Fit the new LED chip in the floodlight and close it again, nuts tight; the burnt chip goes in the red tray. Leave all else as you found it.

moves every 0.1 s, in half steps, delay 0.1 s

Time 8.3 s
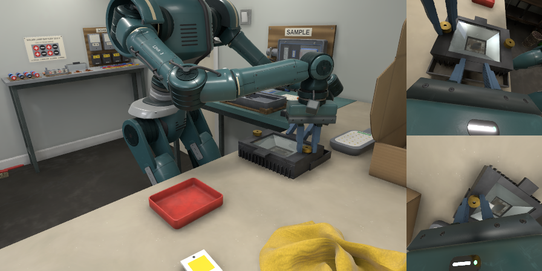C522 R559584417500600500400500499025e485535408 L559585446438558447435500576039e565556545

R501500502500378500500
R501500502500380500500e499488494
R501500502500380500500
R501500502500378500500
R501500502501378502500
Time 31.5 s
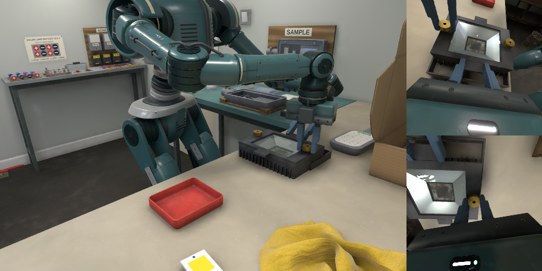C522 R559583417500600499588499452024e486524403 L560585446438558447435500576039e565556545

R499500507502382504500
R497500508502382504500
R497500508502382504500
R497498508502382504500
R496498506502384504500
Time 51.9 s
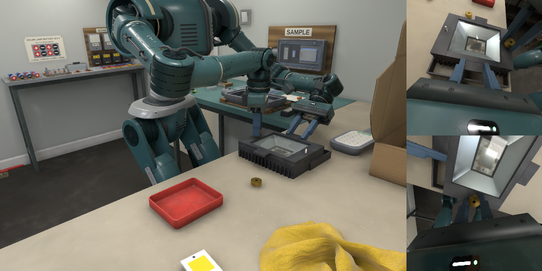C522 R532582449500600500480500402024e478526399 L560585446438558447435500576039e565555545

R502500499498378501500
R503500501498378501500
R503500501498378501500
R501500502498376501500
R501502502501376502500
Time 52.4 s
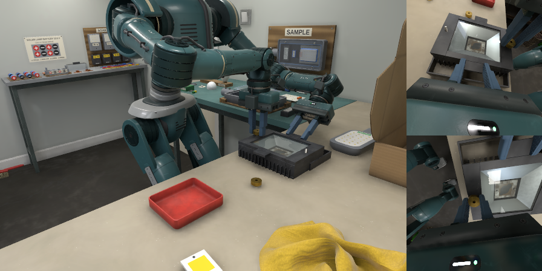C522 R533582449500600500579500438024e479520398 L560585446438558447435500576039e565555545

R501502502499378503500
R500502500499378503500
R498502501499378503500
R498502501499378503500
R498502501499378503500
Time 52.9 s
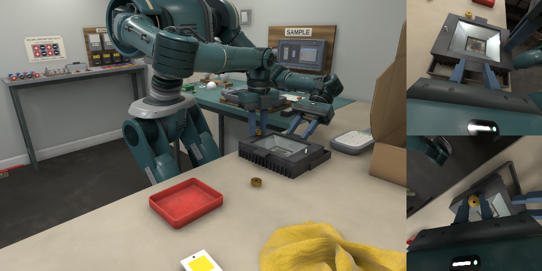C522 R533582449501600500590499544024e480516397 L560585446438558447435500576039e565555545

R498502501499378503500
R498502501497378504500
R497502499497378504500
R497502499497378504500
R497502499497396504530
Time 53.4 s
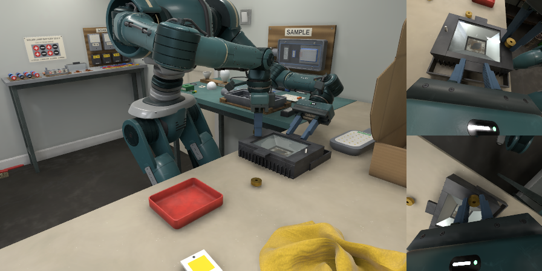C522 R533582449501600501501499600024e481512397 L560585446438558447435500576039e565555545

R497502499499478503500e505490502
R502500499500566500500
R502500499499612498500
R500500500499620498500
R500498500500620500500
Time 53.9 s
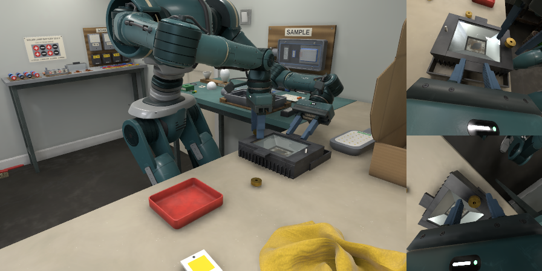C522 R533583449500600500503500600054e481511397 L560585446438558447435500576039e565555545

R500500500500622500500
R500500500499622498500
R500500500499622498500
R500500500501620497500
R502500499501620497500e496510500
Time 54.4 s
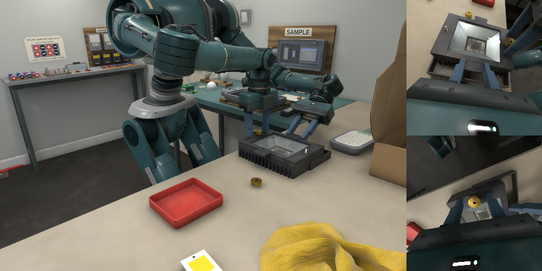C522 R533582449500600500591500542054e480516398 L560585446438558447435500576039e565555545

R500500500501622497500
R500500500499622498500
R500500500500620500500
R503500501502620499500
R500500500501622497500
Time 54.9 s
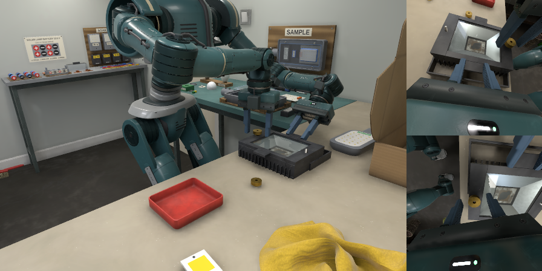C522 R533582449500600500578500438054e479520398 L560585446438558447435500576039e565555545

R500500500499622498500
R500500500499620498500
R500500500501620497500e497516504
R500500500502622499500
R502498499502622499500
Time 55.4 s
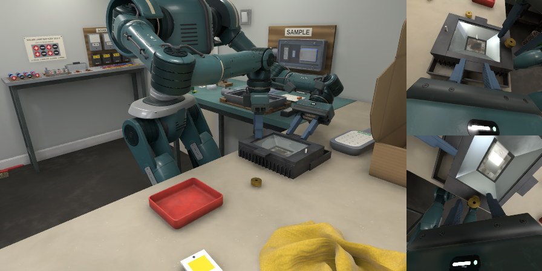C522 R533583449500600500479500402054e478525399 L560585446438558447435500576039e565555545

R500500500500620500500
R500500500499620498500
R501500502499622498500
R501500502502622499460
R500500500502620499460
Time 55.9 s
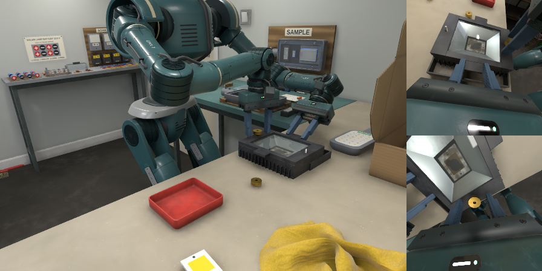C522 R533582449500600500403500475054e477531400 L560585446438558447435500576039e565556545

R500500500500612500460e495518507
R500500500500572500461
R500500500500528500500
hold
hold
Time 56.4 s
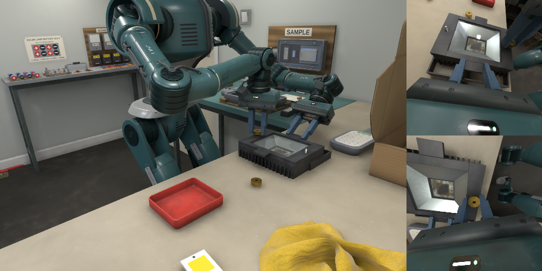C522 R533582449500600500413499549024e476536402 L560585446438558447435500576039e565555545

hold
hold
R502500499499450498500
R502500499500402500500
R502500499498380501500
R502500499498378501500
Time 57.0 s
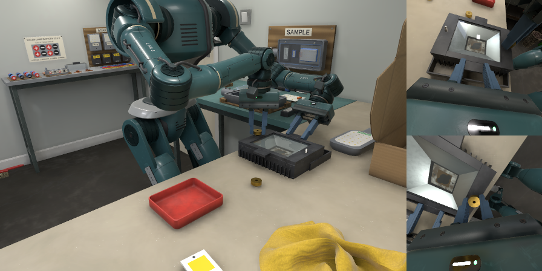C522 R533582449500600500400500506024e476533401 L560585446438558447435500576039e565555545

R502500499498378501500
R502500499498378501500
R502500499498378501500
R502502499498378501500
R502502499498378501500
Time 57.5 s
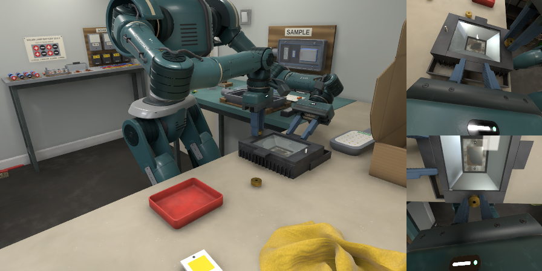C522 R533582449500600500450501413024e477527399 L560585446438558447435500576039e565555545

R500502500498378501500
R500502500498378501500
R500502500496378502500
R500502500496380502500
R500502500499380503500
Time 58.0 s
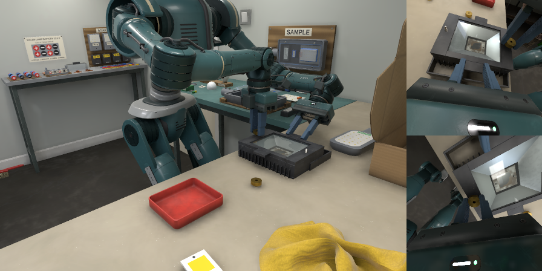C522 R533582449500600500555500417024e478522398 L560585446438558447435500576039e565555545

R500502500499378503500
R500502500499378503500
R500502500499378503500
R500502500499378503500
R500502500499378503500
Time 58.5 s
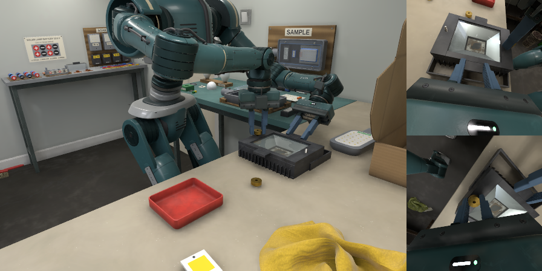C522 R533582449500600500599500512024e480517398 L560585446438558447435500576039e565555545

R500502500499380503500
R497502499499380503500
R497502499499378503500
R497502499497378504500
R497502499497378504500
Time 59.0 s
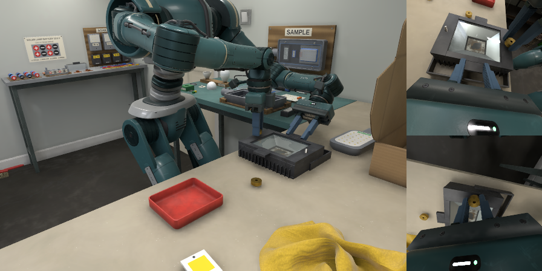C522 R533582449501600501533499594024e480513397 L560585446438558447435500576039e565555545

R497502499497378504500
R497502499499394503530
R497502499498476501500
R500502500498562501500e503500501
R500500500500606500500
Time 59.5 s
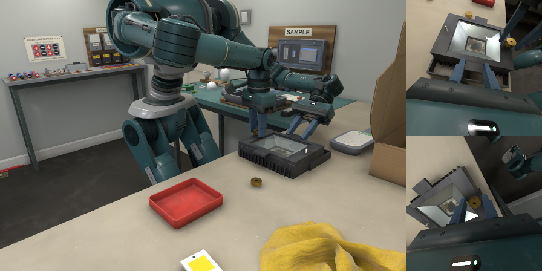C522 R532582449500600500470500595041e481511397 L560585446438558447435500576039e565555545

R502500499499616498500
R500500500499616498500
R501500502499616498500
R500500500499616498500
R500500500502616499500
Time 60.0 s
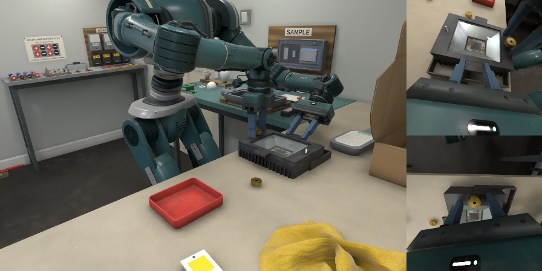C522 R533582449500600499568500573054e481513397 L560585446438558447435500576039e565555545

R500500500502616499500
R502500499499616498500e498510501
R502500499499616498500
R500500500501616497500
R500500500501616497500
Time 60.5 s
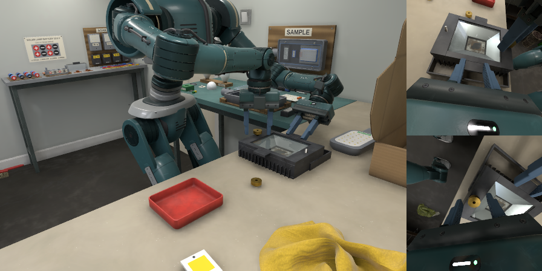C522 R533582449500600500597500477054e480517398 L560585446438558447435500576039e565555545

R500500500500616500500
R500500500500616500500
R500500500499614498500
R500500500501614497500e496512502
R500500500501616497460
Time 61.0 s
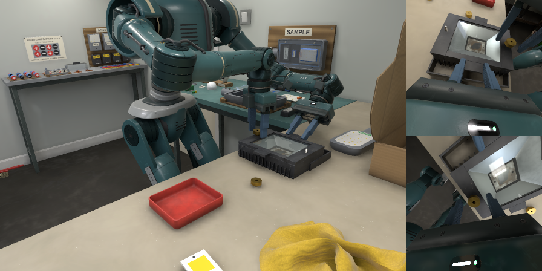C522 R533582449500600500528500404054e479522398 L560585446438558447435500576039e565555545

R500500500499616498460
R500500500500608500460
R501500502500570500461
hold
R500500500
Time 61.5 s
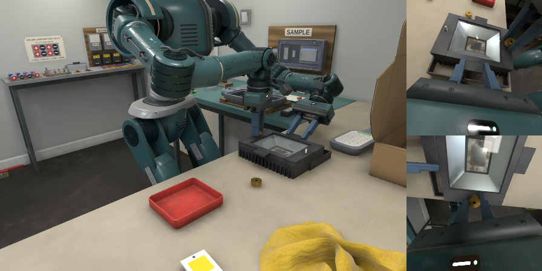C522 R533582449500600500447500415024e478526399 L560585446438558447435500576039e565555545

hold
R500500500500500500500
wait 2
R500500500500452500500
R500500500500406500500
R500500500500386500500
R500500500499384503500
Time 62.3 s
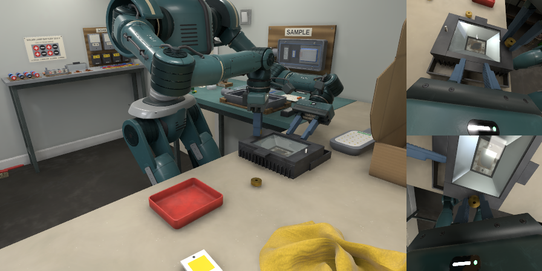C522 R533582449500600500477500403024e478525399 L560585446438558447435500576039e565555545

R500500500499384503500
R500500500499384503500
R500500500498384501500
R500500500499384503500
R500500500499384503500
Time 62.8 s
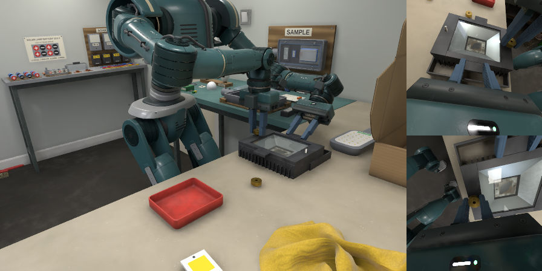C522 R533582449500600500574500432024e479520398 L560585446438558447435500576039e565555545

R499500498499384503500
R499500498501384502500
R499500498499384503500
R499502498499384503500
R499500498499384503500
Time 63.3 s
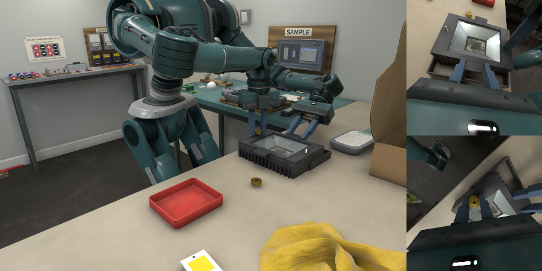C522 R533582449501600500595499531024e480516397 L560585446438558447435500576039e565555545

R499500498499386503500
R499500498497384504500e506478499
R499498498497384504500
R500498500499384503500
R500498500499384503500
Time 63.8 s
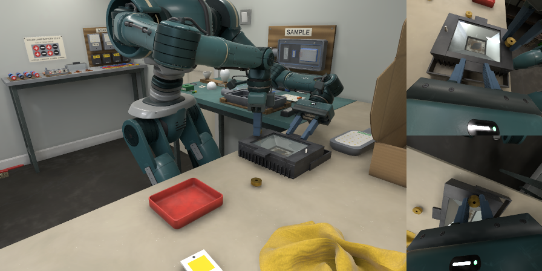C522 R533582449500600500519500598024e481511397 L560585446438558447435500576039e565556545

R500498500500392500500
R500498500500432500500
R500500500500474500500
R500500500
hold
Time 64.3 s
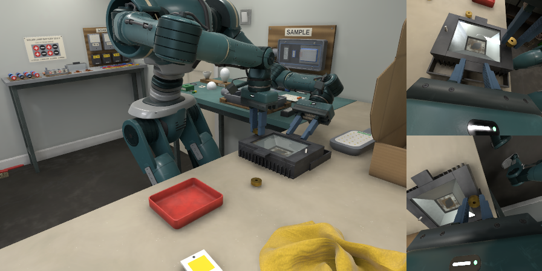C522 R533581449500600500449500586024e482509397 L560585446438558447435500576039e565556545

R500496500
R499480498
R496466497500504500500
R486472485500528500500
R475488468500556500500
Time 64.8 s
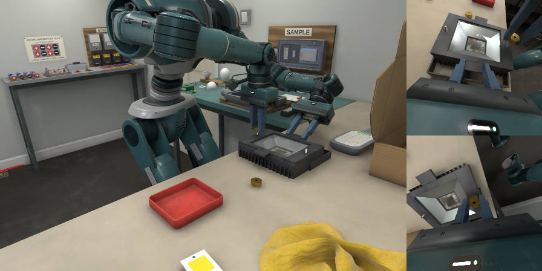C522 R533578449500600500450500587024e481507397 L560585446438558447435500576039e565556545

R462496452500582500500
R455498442500600500500e430496469
R450498438499608498500e422496470
R449498436499612498500e420498476
R447498437500612500500e417498479
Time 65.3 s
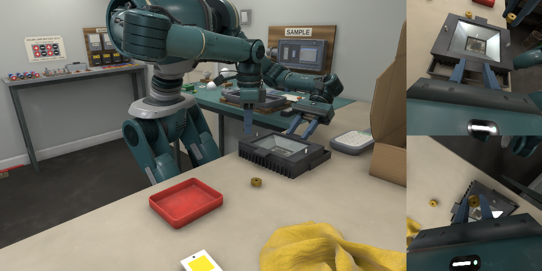C522 R522576436500600500523500597024e466506390 L560585446438558447435500576039e565555545

R450500438500612500500
R452508441500612500500
R457522448500610500500
R472552463499604498500
R485576479499594498500
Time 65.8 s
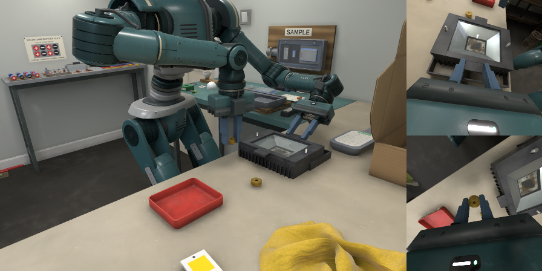C522 R509578420500600500595500531024e445508386 L560585446438558447435500576039e565555545

R493574490500570500500
R498558496500546500500e505518502
R500538500499524498500
R501524502
hold
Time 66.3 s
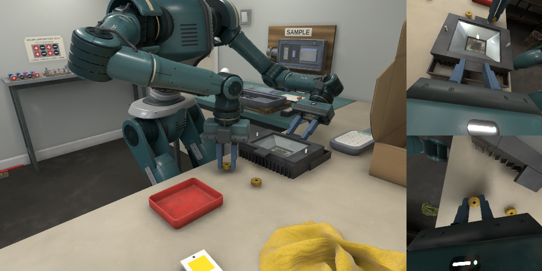C522 R507594417500600500597500475024e443514387 L560585446438558447435500576039e565555545

hold
R501502502500500500514
hold
hold
hold
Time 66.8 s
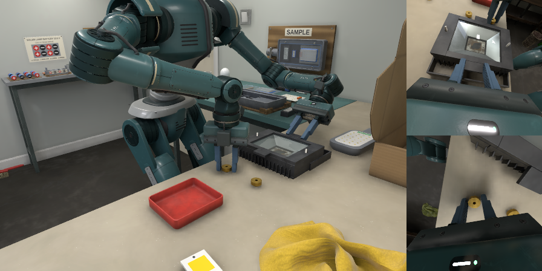C522 R507595418500600499597500474036e444515387 L560585446438558447435500576039e565555545

R500496500 L500498500
R499476498 L500488500
R499456498500504500520 L500476500
R501446497495524496500 L500460500
R504444498493550490500 L502450504496500502500
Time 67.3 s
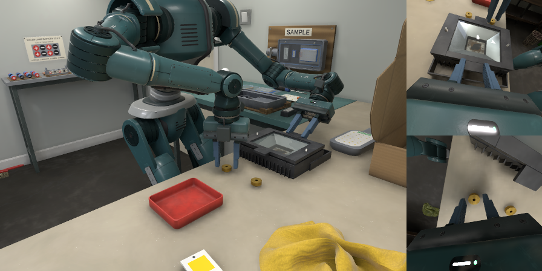C522 R507591417500600500596500473040e443513387 L560583446438558447435500576039e566555545

R514440502489576483500 L515448512
R527442509489592479500 L529456526
R548458518491600473500 L551474542
R567476526493602470500e570510505 L565490557
R580490533498602465500e587520512 L573500564
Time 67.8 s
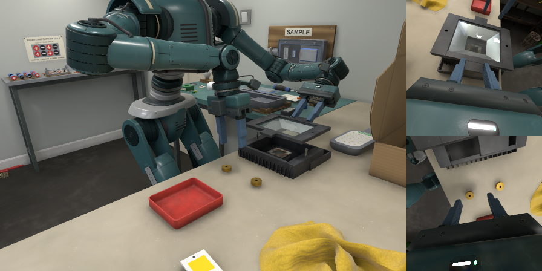C522 R513576419511599487556483419058e444511387 L566572452438558447435500576039e570551549

R586496537500602462500e593530520 L575500563
R587498538503600458500 L575498563
R586496537506598454500 L573498564
R579496536508590453500 L570500561
R570498531509578457500 L565498557
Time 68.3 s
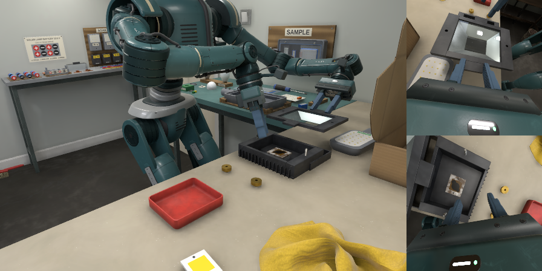C522 R535575428525592470464480409058e468520393 L585572469438558447435500576039e574546557

R549510520509558466500 L551498543
R525520510506538477500 L536498531
R509514504503518487500 L517498516
hold
L500498500
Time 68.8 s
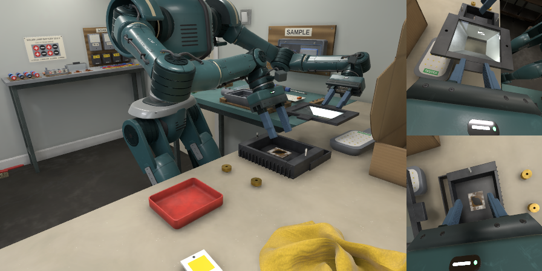C522 R546578433532587462423500436058e478529400 L598572479438558447435500576039e576542559

hold
hold
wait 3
L497498499
hold
hold
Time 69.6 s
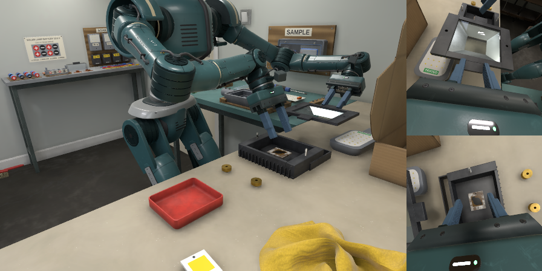C522 R546578433532587462424500435058e478529400 L597572479438558447435500576039e576542559

hold
R499536498
R499568498500502500500
R499570498e493526508
R500550500e496516506
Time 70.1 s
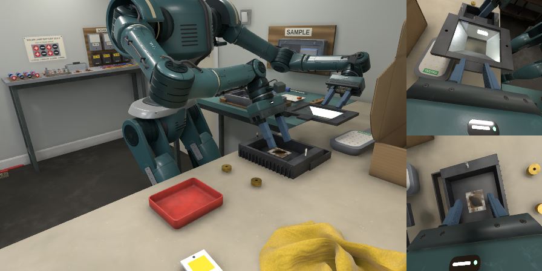C522 R546587432532587461423500436058e477532401 L597572479438558447435500576039e576542559

R501528502e496508502
hold
L500498500
R498498501500500500460
R498498501500500500460
R499500498500500500460
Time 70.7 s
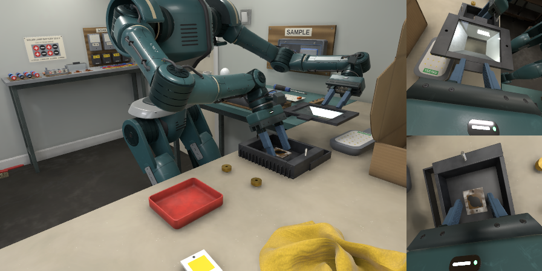C522 R546592433532587461423500436058e476534402 L597572479438558447435500576039e576542559

R499500498500500500460
R500500500500500500490
R500500500500500500490
R500500500502500499490
hold
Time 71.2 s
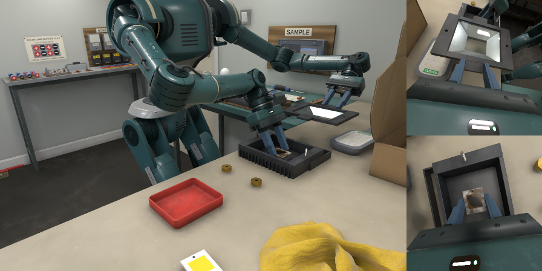C522 R546592432532587461423500436045e476534402 L597572479438558447435500576039e576542559

R500500500500500500500
hold
hold
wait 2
R500476500
R499452498
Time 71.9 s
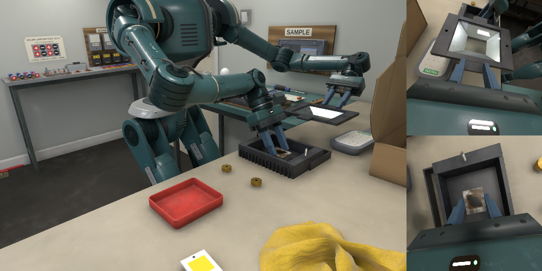C522 R546592432532587462423500436045e476534402 L597572479438558447435500576039e576542559

R492436493
R480436483
R451452458
R421474433
R404490419e377468453
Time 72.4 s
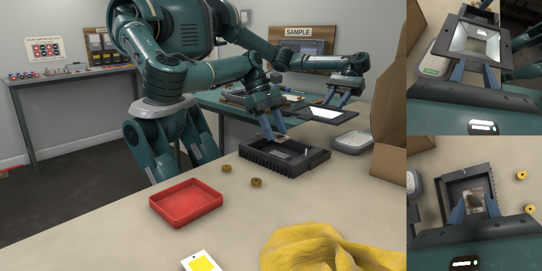C522 R541577428532587462423500436045e471528396 L597572479438558447435500576039e576542559

R402498418e366464463
R402500418498500501500e360464477
R402502418e354464492
R402502418e355456507
R401502416e356450522
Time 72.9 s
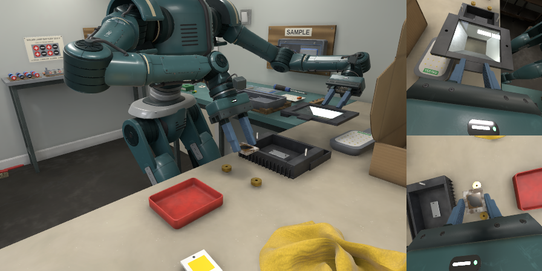C522 R515576407532586461423500436045e435519388 L597572479438558447435500576039e576542559

R401502416e364448536
R403502417
R407502420
R416506428
R444520452
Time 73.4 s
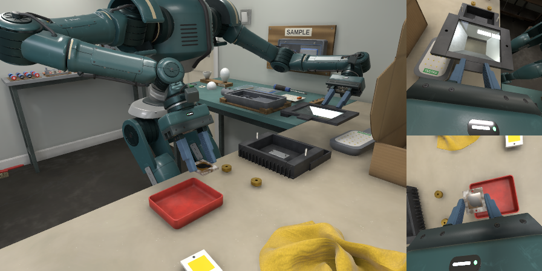C522 R489576385533586461423500436045e401505398 L597572479438558447435500576039e576542559

R474534480
R493526495
R499510498
hold
hold
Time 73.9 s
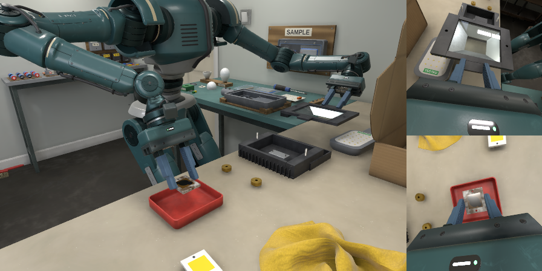C522 R481581378532586461423500436045e396502402 L597572479438558447435500576039e576542559

hold
R503520501
R504540500500502500500
R503544501
R500536500
R500532500499500498500
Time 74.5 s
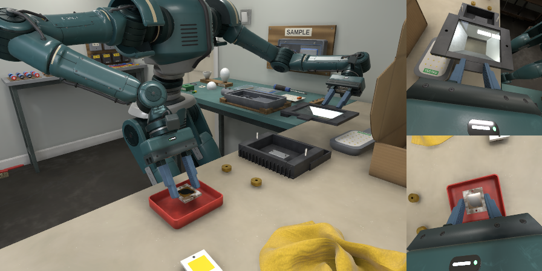C522 R482588378532586460423500437045e399504400 L597572479438558447435500576039e576542559

R500530500
R501518502
hold
hold
R500502500501500502511
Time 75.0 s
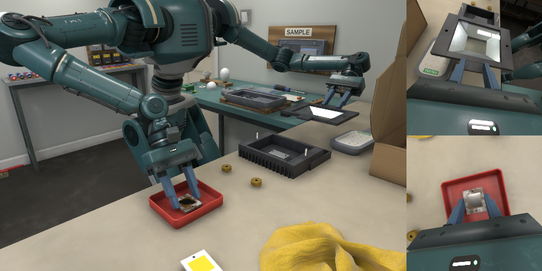C522 R482593378533586460423500437045e401507398 L597572479438558447435500576039e576542559

hold
hold
hold
R500486500
R497460499
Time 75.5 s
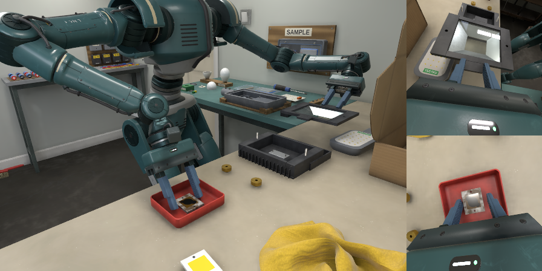C522 R482593379532586460423499437056e401507398 L597572479438558447435500576039e576542559

R500442491
R503438480500504500503
R510452450500506500500
R519476414502506499500
R524496389503506501500
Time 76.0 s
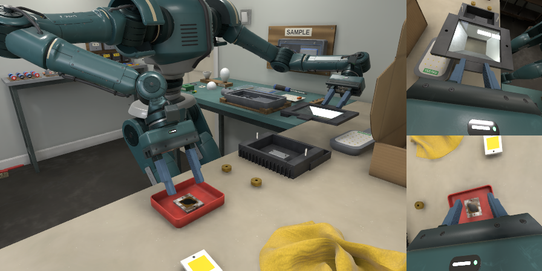C522 R483580371531586459421500439059e398503400 L597572479438558447435500576039e576542559

R526504381501506502500
R527504385500506500500
R523502392500506500500e552518474
R518502408500506500500e549512477
R514500432
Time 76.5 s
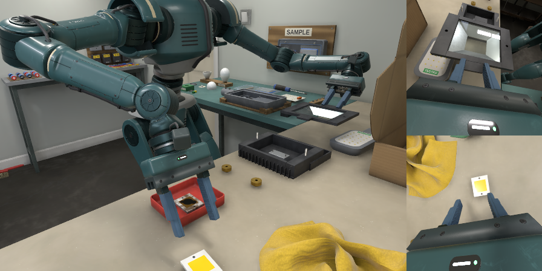C522 R489581341528587459417500444059e408508394 L597572479438558447435500576039e576542559

R509502460498502501500
R503500483498502501500
R500500496
hold
hold
hold
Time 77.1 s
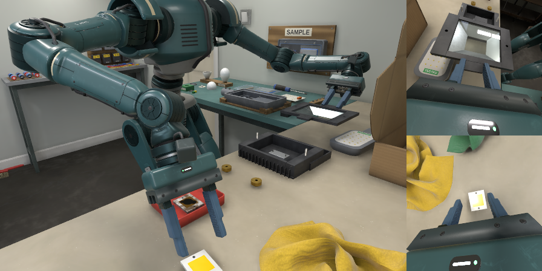C522 R491581333527587458416500445059e414510392 L597572479438558447435500576039e576542559

hold
hold
R498500501
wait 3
R495526496500502500500
R494550492
R495556496502502499500
R500544500
